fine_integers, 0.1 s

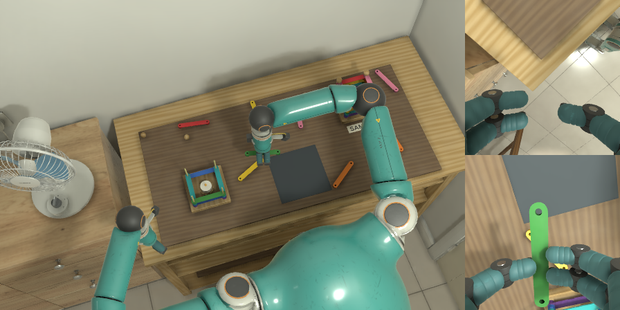R 481 -43 121, 0 0 -100, -92 40 0, 8, tips 0 -15 130, 12 11 131, -12 11 131. L 364 392 154, 1 1 -100, -86 -52 -1, 27, tips 0 23 129, 12 -21 131, -12 -21 131. Base. Camera -129 252 1585, 40 -13 -91, -44 -90 -7
48089,-4340,12067,-17248,26241,26,850,0,-1462,12956,1151,1134,13066,-1152,1061,13072,36364,39188,15351,-27276,15390,-9,2718,0,2303,12950,1152,-2133,13080,-1152,-2116,13082,0,0,0

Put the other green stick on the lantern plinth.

49152,1014,12928,-18044,25699,38,0,0,-1171,12816,1151,928,12961,-1151,926,12971,36351,39205,15410,-27279,15387,-39,2715,0,2295,12952,1151,-2145,13072,-1151,-2127,13074,4,26,1
